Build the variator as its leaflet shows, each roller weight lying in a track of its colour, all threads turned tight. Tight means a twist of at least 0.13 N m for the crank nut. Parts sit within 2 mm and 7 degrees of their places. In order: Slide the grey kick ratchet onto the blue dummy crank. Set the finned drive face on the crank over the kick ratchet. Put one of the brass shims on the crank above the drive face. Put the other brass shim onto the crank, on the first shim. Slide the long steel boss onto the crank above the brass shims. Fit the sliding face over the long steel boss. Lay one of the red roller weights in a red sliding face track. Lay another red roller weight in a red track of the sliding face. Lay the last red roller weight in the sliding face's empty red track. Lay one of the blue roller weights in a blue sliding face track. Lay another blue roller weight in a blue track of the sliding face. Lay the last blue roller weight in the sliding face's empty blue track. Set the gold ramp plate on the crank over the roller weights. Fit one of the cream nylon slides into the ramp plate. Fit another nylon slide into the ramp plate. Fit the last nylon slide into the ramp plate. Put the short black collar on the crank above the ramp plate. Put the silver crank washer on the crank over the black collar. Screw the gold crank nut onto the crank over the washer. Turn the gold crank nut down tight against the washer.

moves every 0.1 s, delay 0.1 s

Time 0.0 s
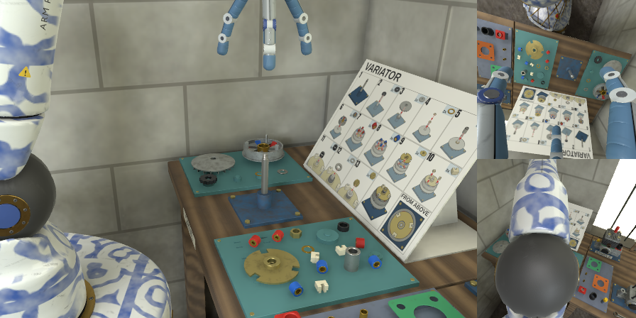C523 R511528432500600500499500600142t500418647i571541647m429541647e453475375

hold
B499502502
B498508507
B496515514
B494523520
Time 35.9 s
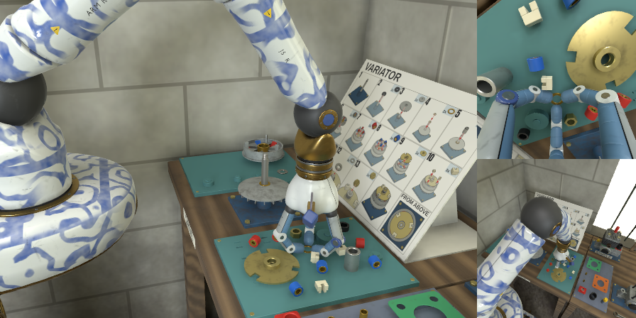C523 R530612414500600499423500564017t500485634i514508634m486508634e480485402

hold
R500498500i496498497m505498497
R500495500
R499491502
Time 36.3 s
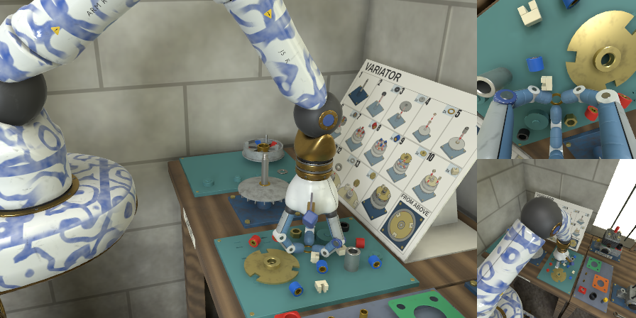C523 R530612414500600499423500564017t500484632i514508632m485508632e480485402

R497487507
R493482516
R488476525
R486471531
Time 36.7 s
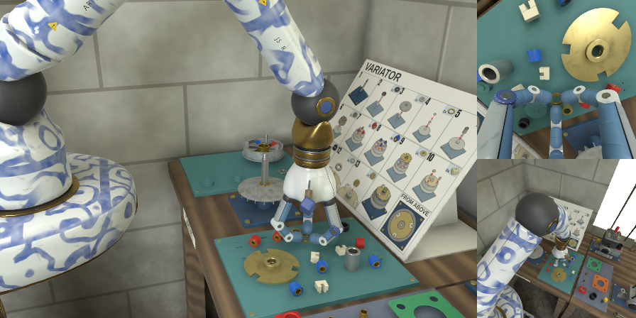C523 R529608416500600499423501564017t500484632i514508632m485508632e477481404

R485469534
R484467535
R483467536
R484467536
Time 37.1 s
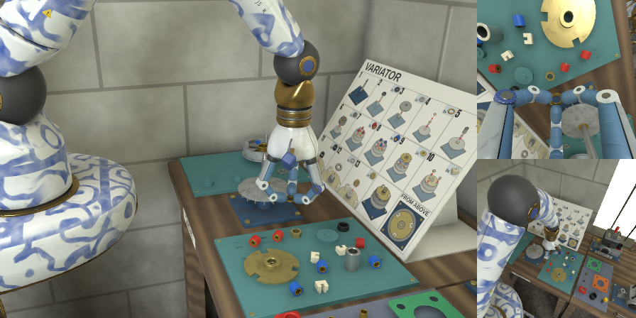C523 R522593431500600499423501564017t500484632i514508632m485508632e468473410

R484468536
R485472533
R487479529i497497498
R490490522
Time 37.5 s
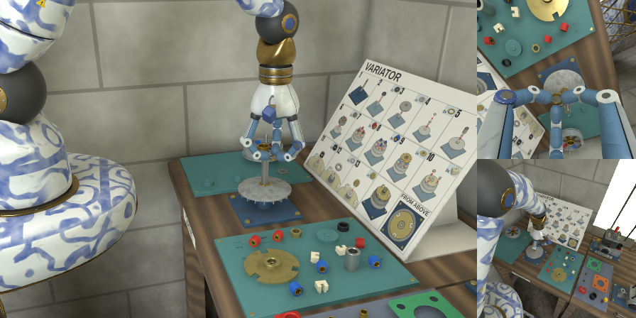C523 R515580447501600499423501564017t500484632i514508632m486508632e459466415

R494500514
R497505507
hold
hold
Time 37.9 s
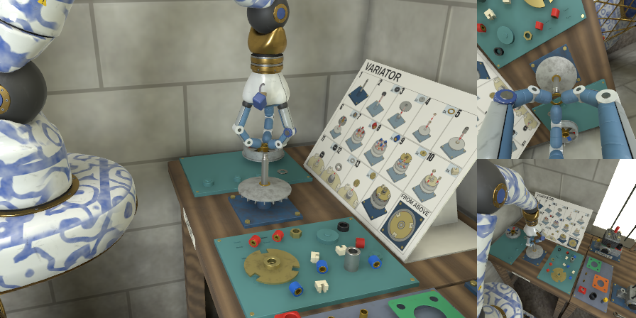C523 R512578453500600499423501564017t500484632i514508632m486508632e458466418

hold
hold
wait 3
R501505500
R502510501
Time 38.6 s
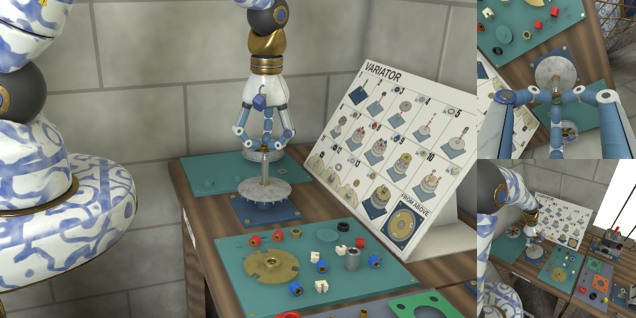C523 R512579453500600500423500564017t500484632i514508632m486508632e458466418

R501514501
R500517500t500502499i497496497m505499497e507506506
R500522499
R500526500
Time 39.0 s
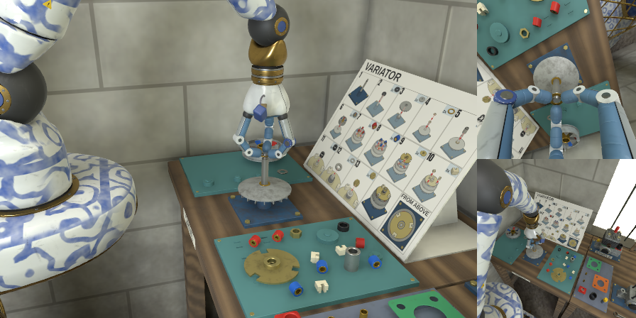C523 R513584454500600499423500564017t500484632i514508632m486508632e461468419

R500528500
R500526500
R500519500
R500511500
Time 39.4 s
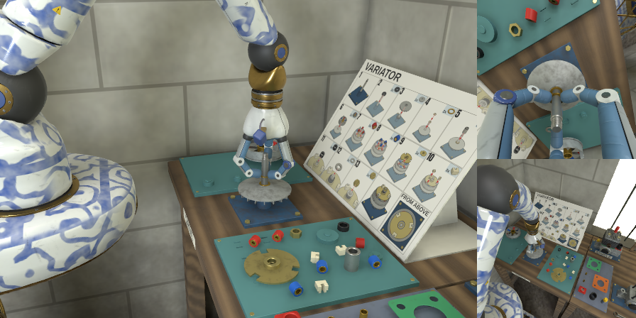C523 R512596454500600499423500564017t500483633i515507632m486508632e467473422

hold
Ri496498498m503497498
hold
hold
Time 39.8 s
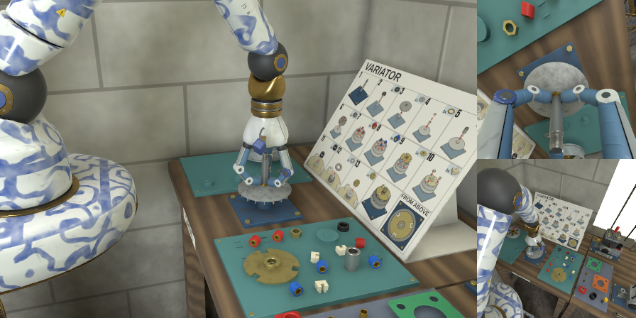C523 R512599454500600499423500564017t500483633i515507632m486508632e469474423

Rt500502499i498499499m502499499
R501499500t500501500i501500500m501500500
R501498500t500499500m499501500
R500497500t500498500i502501500m498501500
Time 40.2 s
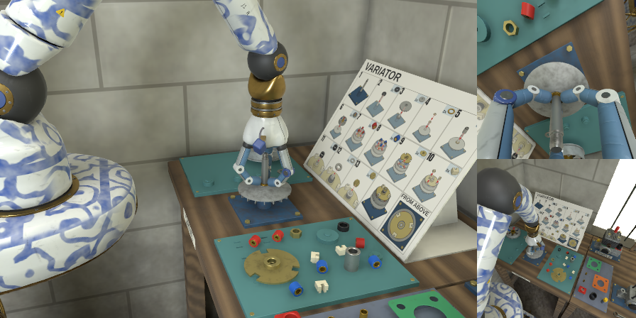C523 R513599454500600499423500564017t500483633i515507632m486508632e469474423

R500494499t500496500i502501500m497502500
R500489499t500492500i506504500m493504500
R500476499t500493500i506505500m493504500
R502464497500502500500t500495500
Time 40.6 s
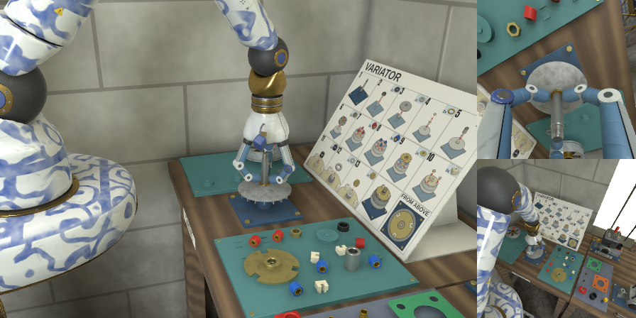C523 R513596453500600499423500564024t500479633i518509632m483510632e467473422

R505459492500505500500
R508460486500507500500
R512468480500508501500
R517478474500509501500
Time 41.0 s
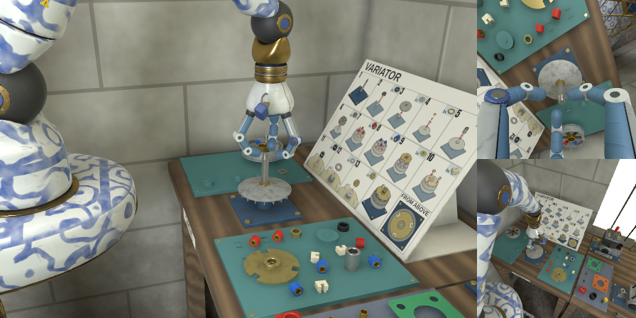C523 R515580450501600500428501569036t500474633i522513632m478513632e459466418

R522492467500510500500
R525502462500510500500
R526511459500510500500
R527517459500510500500
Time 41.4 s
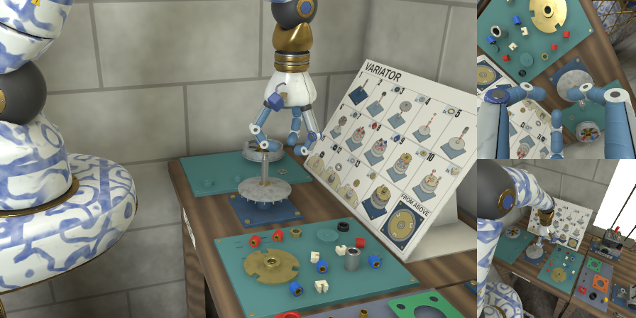C523 R523575437500600500438500579036t500474633i522513632m478513632e460467412

R526522460500510500500
R525525461500510499500
R524527462500510499500
R523528463499509499500
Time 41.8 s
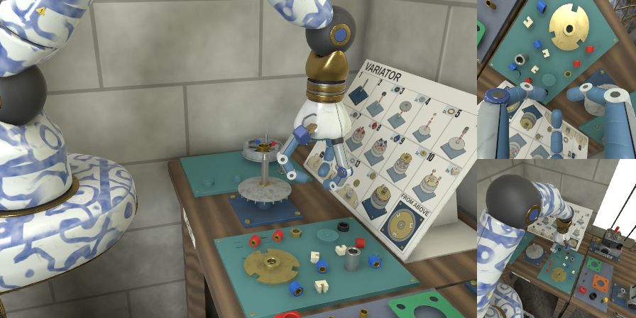C523 R533582422499600500449499586036t500474633i522513632m478513632e470474406

R522528467499509499500
R520526471500508499500
R514519478500506499500
R508512486500504499500
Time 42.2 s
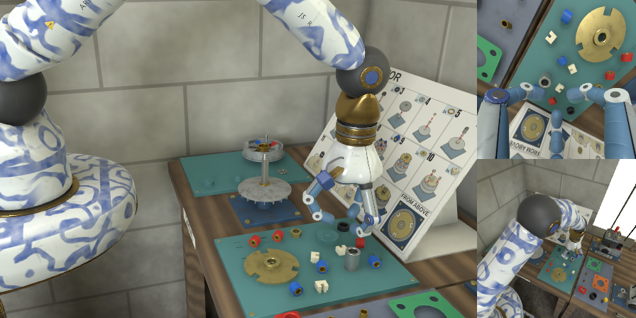C523 R544595405500600500462500593036t500474633i522513632m478513632e479484401

R504505494
hold
hold
hold
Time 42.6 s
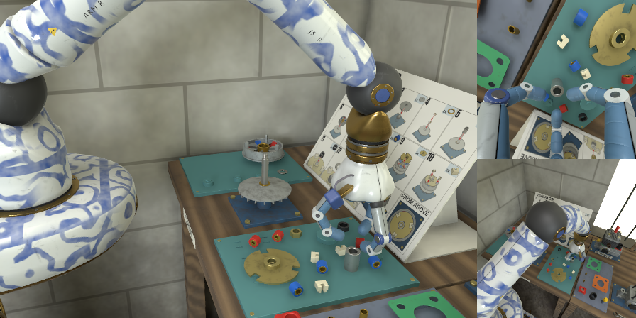C523 R547599401500600500466500594036t500474633i522513632m478513632e481487399

hold
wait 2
R499505500
R499512499499500501500
R499517499
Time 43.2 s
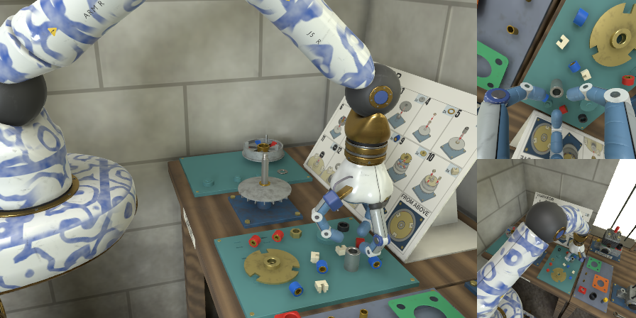C523 R546599401501600500466500594036t500474633i522513632m478513632e481487399

R500519500500500500500
R500515500
R499510500
hold
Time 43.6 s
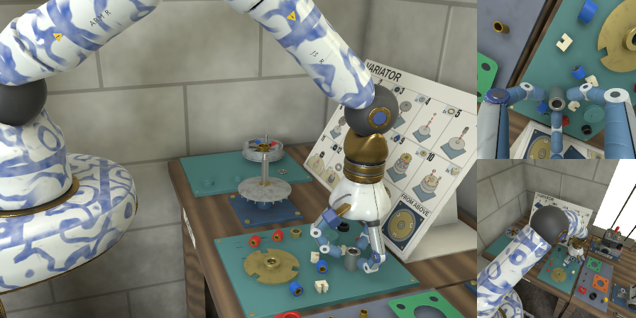C523 R546607401500600500465500594036t500474633i522513632m478513632e484491399

hold
R500500500
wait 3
Rt500507500i496498500m504497500
hold
Ri496498500
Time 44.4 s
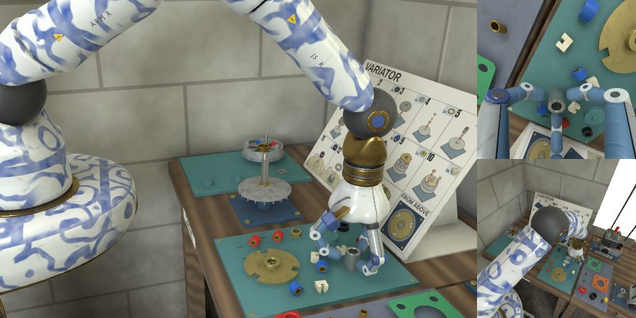C523 R546608401500600500465500594036t500474633i522513632m478513632e484491399

Rt500503500i496497500m504498500
Rt500502500i496497500m504498500
Rt500503500i496497500m504498500
Rt500501500i498499500m504498500
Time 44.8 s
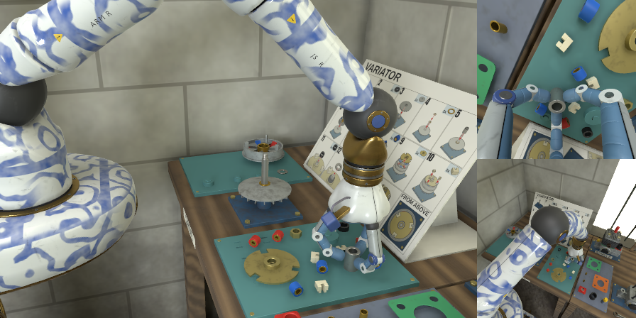C523 R546608401500600500465500594023t500481633i517510633m483510632e484491399

Rt500501499i498499499m502499499
Rt500503497i494497496m505497496
Rt500505496i492496494m507496494
Rt500503497i494497495m505497496
Rt500503498i494497496
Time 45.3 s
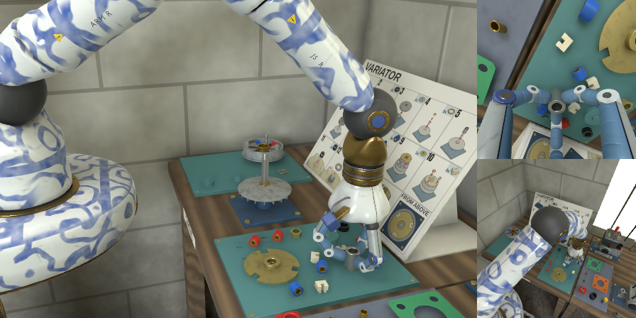C523 R546608401500600500465500594019t500483632i515508632m485509632e485491399

R500497500i495497497
R500494500
R499489502
R497485505
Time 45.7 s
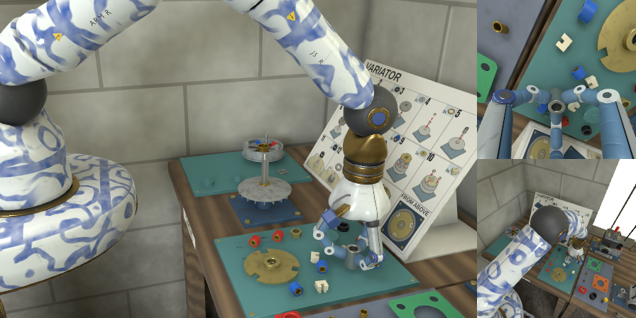C523 R546606401500600500465500594019t500482632i515508632m485508631e484491399

R491481514
R484478525t500504498i494497496m506497496e485478517
R478476534i493496496m507497496
R475476538t500505497i492496495m508496495
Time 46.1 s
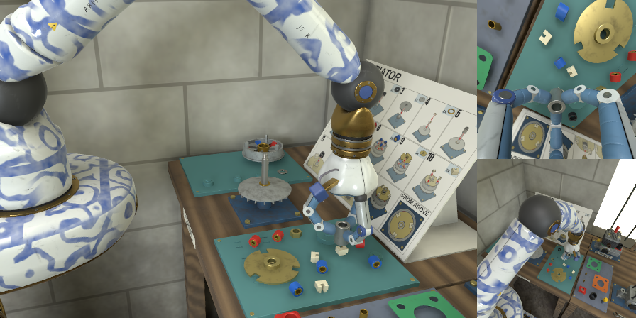C523 R542599407500600500466500594019t500483632i515508632m485508631e480484403

R474477539
R474477540
R474477540
R474477540
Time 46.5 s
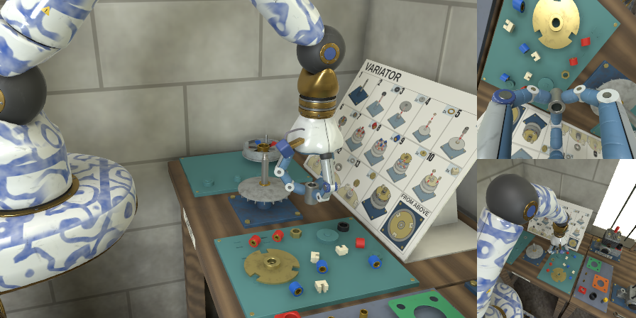C523 R532589424501600499466501594018t500483631i515508632m485508631e470474411

R474477540
R474477540
R475478538
R478481535
